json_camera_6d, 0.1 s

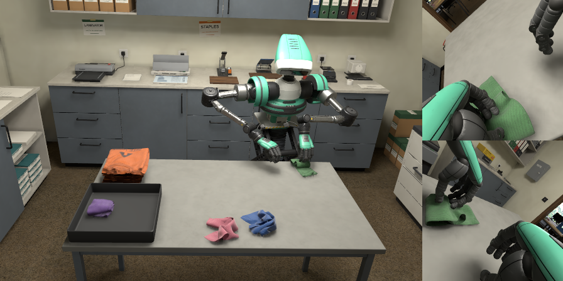R 347 106 1983, 24 95 22, 74 -3 -67, 26, tips 15 27 124, 21 67 125, 4 67 125, -13 68 121, -27 70 110. L 504 101 2030, -4 86 51, -7 -51 86, 21, tips 15 -30 124, 21 -65 125, 4 -66 125, -12 -63 122, -28 -65 109. Base. Camera 1012, 3 -90 -44
{"right": {"position": [0.347, 0.106, 1.983], "rotation": [0.625, -0.319, 0.713, 0.744, -0.033, -0.667], "gripper": 0.026, "thumb": [0.015, 0.027, 0.124], "index": [0.021, 0.067, 0.125], "middle": [0.004, 0.067, 0.125], "ring": [-0.013, 0.068, 0.121], "little": [-0.027, 0.070, 0.110]}, "left": {"position": [0.504, 0.101, 2.030], "rotation": [-0.997, 0.000, -0.083, -0.071, -0.507, 0.859], "gripper": 0.021, "thumb": [0.015, -0.030, 0.124], "index": [0.021, -0.065, 0.125], "middle": [0.004, -0.066, 0.125], "ring": [-0.012, -0.063, 0.122], "little": [-0.028, -0.065, 0.109]}, "base": [0.000, 0.000, 0.000]}

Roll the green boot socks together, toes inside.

{"right": {"position": [0.347, 0.106, 1.983], "rotation": [0.624, -0.319, 0.713, 0.745, -0.033, -0.667], "gripper": 0.025, "thumb": [0.015, 0.027, 0.124], "index": [0.021, 0.067, 0.125], "middle": [0.004, 0.067, 0.125], "ring": [-0.013, 0.068, 0.121], "little": [-0.027, 0.070, 0.110]}, "left": {"position": [0.504, 0.104, 2.033], "rotation": [-0.996, -0.002, -0.084, -0.065, -0.611, 0.789], "gripper": 0.027, "thumb": [0.015, -0.025, 0.124], "index": [0.021, -0.068, 0.125], "middle": [0.004, -0.069, 0.125], "ring": [-0.012, -0.069, 0.122], "little": [-0.028, -0.071, 0.109]}, "base": [0.000, 0.000, 0.000]}
